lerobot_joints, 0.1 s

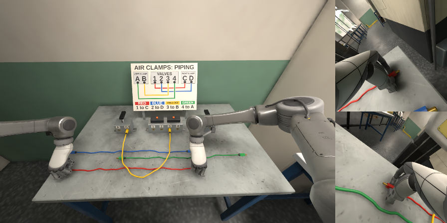R joints 74 49 -96 99 -65 80 56, 411 -154 0, 0 0 -100, -100 1 0, 0, tips 18 38 120, 20 63 120, 7 47 73, -11 44 65. L joints 68 81 -100 90 -71 88 15, 411 470 0, 1 0 -100, 100 0 1, 1, tips 18 -38 120, 19 -63 120, 7 -47 72, -11 -45 63. Torso joints 719. Base. Camera 140 -1 580, 78 -2 -63, -2 -100 0
{"right_j1.pos": 74.0, "right_j2.pos": 49.1, "right_j3.pos": -96.0, "right_j4.pos": 99.1, "right_j5.pos": -65.0, "right_j6.pos": 80.0, "right_j7.pos": 55.9, "right_grip.pos": 0, "right_thumb_x.pos": 17.9, "right_thumb_y.pos": 38.4, "right_thumb_z.pos": 119.7, "right_index_x.pos": 20.5, "right_index_y.pos": 63.4, "right_index_z.pos": 120.3, "right_middle_x.pos": 7.0, "right_middle_y.pos": 46.7, "right_middle_z.pos": 72.9, "right_ring_x.pos": -11.1, "right_ring_y.pos": 44.4, "right_ring_z.pos": 64.7, "left_j1.pos": 67.6, "left_j2.pos": 81.4, "left_j3.pos": -100.2, "left_j4.pos": 90.1, "left_j5.pos": -70.9, "left_j6.pos": 87.6, "left_j7.pos": 15.4, "left_grip.pos": 1, "left_thumb_x.pos": 17.9, "left_thumb_y.pos": -38.2, "left_thumb_z.pos": 119.6, "left_index_x.pos": 19.1, "left_index_y.pos": -63.4, "left_index_z.pos": 120.0, "left_middle_x.pos": 6.8, "left_middle_y.pos": -47.1, "left_middle_z.pos": 71.8, "left_ring_x.pos": -11.2, "left_ring_y.pos": -44.9, "left_ring_z.pos": 63.5, "t1.pos": 719.5, "forward.pos": 0.0, "left.pos": 0.0, "turn_left.pos": 0.0}

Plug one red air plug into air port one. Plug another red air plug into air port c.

{"right_j1.pos": 73.9, "right_j2.pos": 49.1, "right_j3.pos": -96.0, "right_j4.pos": 99.0, "right_j5.pos": -65.0, "right_j6.pos": 79.9, "right_j7.pos": 55.8, "right_grip.pos": 0, "right_thumb_x.pos": 19.9, "right_thumb_y.pos": 62.1, "right_thumb_z.pos": 109.7, "right_index_x.pos": 23.0, "right_index_y.pos": 41.7, "right_index_z.pos": 108.4, "right_middle_x.pos": 7.0, "right_middle_y.pos": 46.8, "right_middle_z.pos": 69.9, "right_ring_x.pos": -11.1, "right_ring_y.pos": 45.4, "right_ring_z.pos": 61.7, "left_j1.pos": 67.5, "left_j2.pos": 81.2, "left_j3.pos": -100.3, "left_j4.pos": 90.0, "left_j5.pos": -70.9, "left_j6.pos": 87.5, "left_j7.pos": 15.3, "left_grip.pos": 0, "left_thumb_x.pos": 19.9, "left_thumb_y.pos": -62.1, "left_thumb_z.pos": 110.2, "left_index_x.pos": 23.1, "left_index_y.pos": -43.2, "left_index_z.pos": 109.6, "left_middle_x.pos": 6.8, "left_middle_y.pos": -47.6, "left_middle_z.pos": 68.8, "left_ring_x.pos": -11.2, "left_ring_y.pos": -45.5, "left_ring_z.pos": 61.5, "t1.pos": 718.9, "forward.pos": -0.1, "left.pos": 0.0, "turn_left.pos": 0.0}
